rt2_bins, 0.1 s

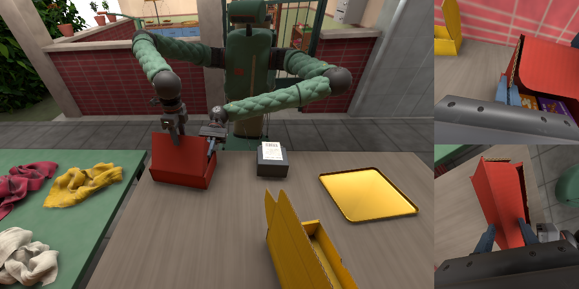R 932 -141 189, -1 0 -100, -100 0 1, 49. L 928 -36 118, 96 0 -26, 0 -100 0, 2. Base. Camera 1466 176 635, -74 -23 -63, -25 97 -6

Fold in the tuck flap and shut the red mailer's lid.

0 128 128 126 128 127 128 158 128 128 128 128 128 128 252 128 128 128
